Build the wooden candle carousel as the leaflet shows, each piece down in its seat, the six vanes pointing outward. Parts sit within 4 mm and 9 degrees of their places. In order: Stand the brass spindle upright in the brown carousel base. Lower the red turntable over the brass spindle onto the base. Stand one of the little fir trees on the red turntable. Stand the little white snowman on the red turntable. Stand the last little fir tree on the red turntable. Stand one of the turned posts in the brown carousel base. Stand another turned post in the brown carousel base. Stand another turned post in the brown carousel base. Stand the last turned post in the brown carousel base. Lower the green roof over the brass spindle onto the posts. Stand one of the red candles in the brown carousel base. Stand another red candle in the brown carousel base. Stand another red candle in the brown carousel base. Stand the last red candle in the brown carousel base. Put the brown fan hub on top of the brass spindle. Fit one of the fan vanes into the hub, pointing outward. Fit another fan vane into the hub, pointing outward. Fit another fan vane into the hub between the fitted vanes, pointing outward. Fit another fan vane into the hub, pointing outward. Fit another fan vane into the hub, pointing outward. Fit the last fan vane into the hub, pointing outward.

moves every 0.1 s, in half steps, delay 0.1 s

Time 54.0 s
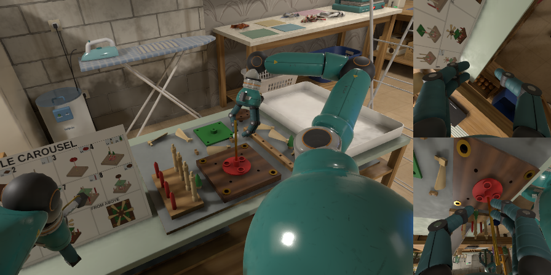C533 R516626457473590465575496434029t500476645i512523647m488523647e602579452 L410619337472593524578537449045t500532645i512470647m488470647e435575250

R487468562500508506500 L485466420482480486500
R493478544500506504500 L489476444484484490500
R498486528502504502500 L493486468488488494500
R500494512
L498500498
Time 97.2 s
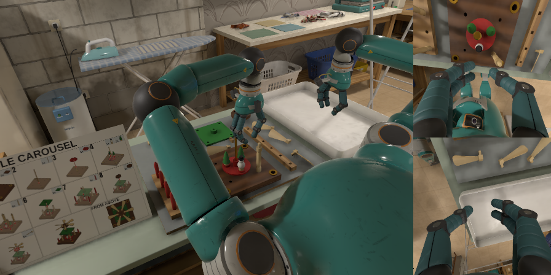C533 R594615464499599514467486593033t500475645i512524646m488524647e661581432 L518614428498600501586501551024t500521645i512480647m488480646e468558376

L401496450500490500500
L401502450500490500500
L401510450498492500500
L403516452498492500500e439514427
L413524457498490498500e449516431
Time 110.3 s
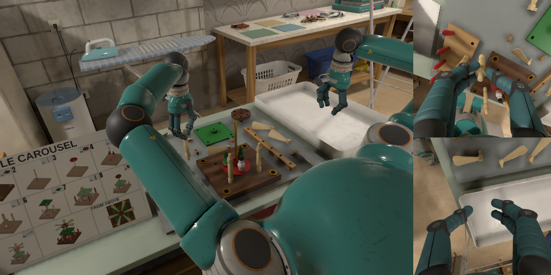C533 R594615464499599514467486593033t500475645i512524646m488524647e661581432 L472618444500600500565500576008t500513645i512488646m488489646e453568372

L600508512500518500500
L584520509500518498500
L550530505500514498500
L518534502
L504524500500502500500
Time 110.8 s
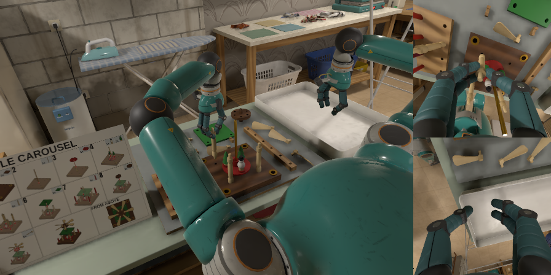C533 R594615464499599514467486593033t500475645i512524646m488524647e661581432 L493622447499600500575501566008t500513645i512488646m488489646e463568379

hold
hold
hold
L498506500498500500500
L498512502
L498514502498500502500
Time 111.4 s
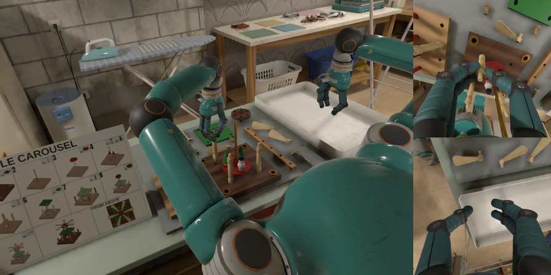C533 R594615464499599514467486593033t500475645i512524646m488524647e661581432 L493625447499600499575501566008t500513645i512488646m488489646e463569380

L500510500
L500508500
L500508500
L500506500
hold
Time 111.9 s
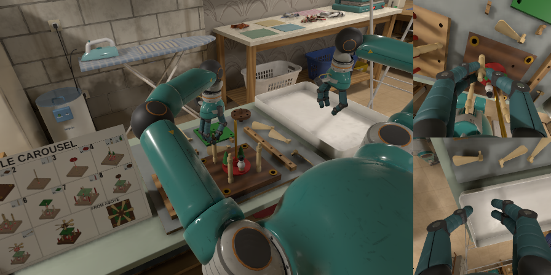C533 R594615464499599514467486593033t500475645i512524646m488524647e661581432 L493628447498600498575502566008t500513645i512488646m488489646e463571381

hold
L500506500
L500512500
L498514500
L498512500
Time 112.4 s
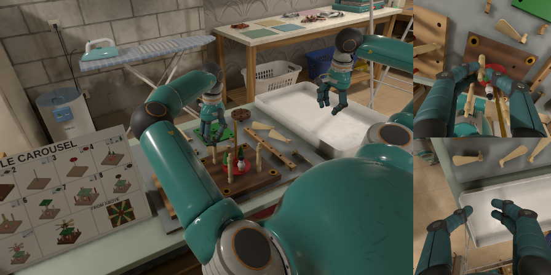C533 R594615464499599514467486593033t500475645i512524646m488524647e661581432 L493630447498600498575502566008t500513645i512488646m488489646e463571381

L500508500
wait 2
Lt500495499i500504499m500504499
Lt500501500i500501500m500501500
Lt500502500i500498500m500498500
Lt500503500i500497500m500497500
Lt500503500i500496500m500496500
Lt500506500i500493500m500492500
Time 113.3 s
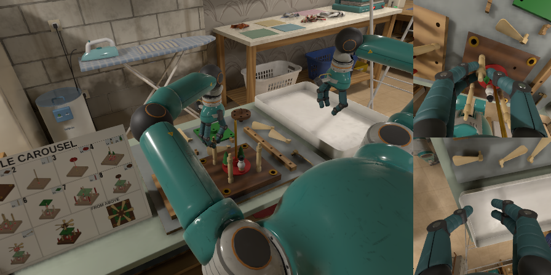C533 R594615464499599514467486593033t500475645i512524646m488524647e661581432 L493631447498600498575502566012t500516645i512487647m488487646e462572381

Lt500504500
Lt500503500m500495500
hold
hold
Lt500501500
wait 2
L500478500
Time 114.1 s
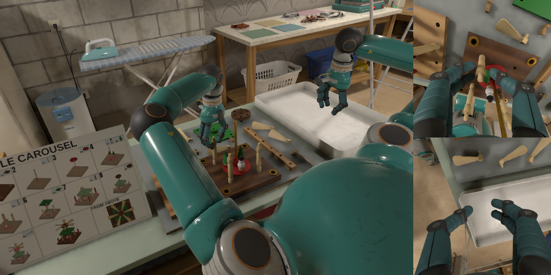C533 R594615464499599514467486593033t500475645i512524646m488524647e661581432 L493631447498600498575502566025t500522645i512480647m488479647e462572381

L498456500
L494444496500498498500
L484442490500496496500
L458450475500496492500e469476466
L431464459500496492500
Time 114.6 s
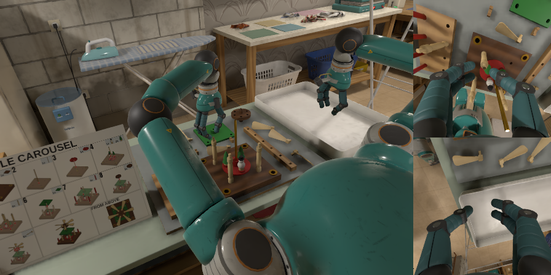C533 R594615464499599514467486593033t500475645i512524646m488524647e661581432 L491619446501600499574500567025t500522645i512480647m488479647e462568379

L417484449
L415504445500500498500
L421520451500504502500
L433530461502504504500
L456532479502504506500
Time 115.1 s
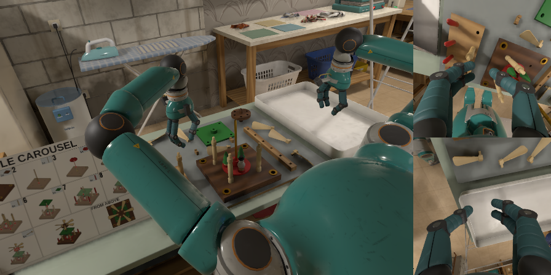C533 R594615464499599514467486593033t500475645i512524646m488524647e661581432 L469618432503600500574498567025t500522645i512480647m488479647e446567363

L474528494500504506500
L490518502
hold
hold
hold
L500512500
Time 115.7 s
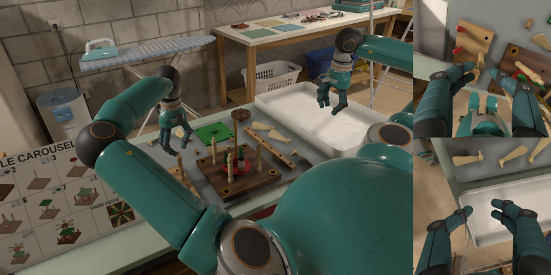C533 R594615464499599514467486593033t500475645i512524646m488524647e661581432 L464623431500600500575500566025t500522645i512480647m488479647e442569360

L500526500e498504500
L500532498
L500528498
L500526500
L500522500
